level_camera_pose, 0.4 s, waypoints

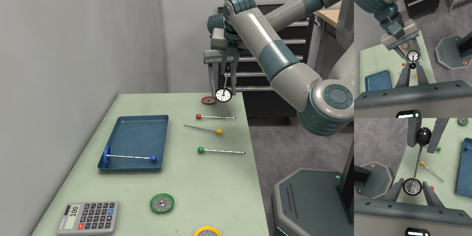R 145 500 984, 3 92 -40, -100 1 -6, 66. L 148 381 918, -2 87 50, 97 14 -20, 20. Camera 609, -4 52 85, 100 7 0
R536625496503592460400501494066 L537595479498587550597514480020

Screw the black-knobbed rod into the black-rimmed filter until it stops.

R536625496509592461401505487057 L537595479498586550527549417000
